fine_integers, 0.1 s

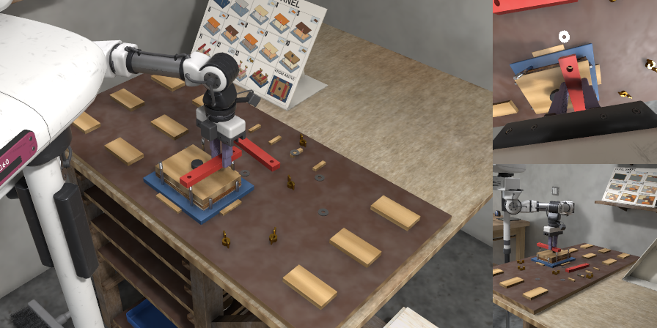R 592 -207 988, -1 0 -100, -40 -92 0, 26. Base. Camera -378 -644 1837, 72 28 -63, 36 -93 0
59158,-20744,98788,-30729,6462,137,2551,0,0,0

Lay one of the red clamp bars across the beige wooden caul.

59193,-20838,97488,-30732,6449,124,1,-5,2,0
